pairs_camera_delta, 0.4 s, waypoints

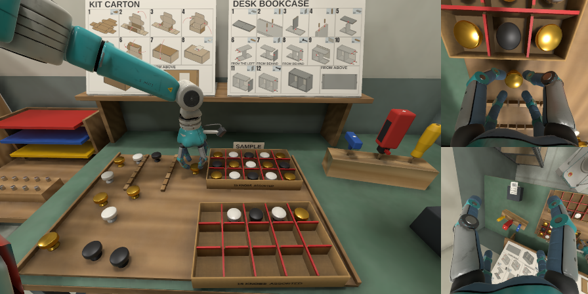R 287 -254 100, 42 78 47, -72 -3 69, 126, tips 0 -73 123, 72 0 123, 0 72 123, -72 0 123. L -83 47 587, 1 85 53, 71 36 -60, 41, tips 0 27 124, 28 0 123, 0 -27 124, -27 0 123. Base. Head 37 32. Camera 407, 0 -85 -53

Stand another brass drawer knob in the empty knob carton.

R: position x=+0 y=+0 z=+0 | L: position x=+0 y=+14 z=+10 rotation rx=+0.0 ry=-0.1 rz=+0.0 grip=-2 thumb thumb_x=+0 thumb_y=-1 thumb_z=+0 index index_x=-1 index_y=+0 index_z=+0 middle middle_x=+0 middle_y=+1 middle_z=+0 ring ring_x=+1 ring_y=+0 ring_z=+0 | base forward=+0 left=+0 turn_left=+0.0
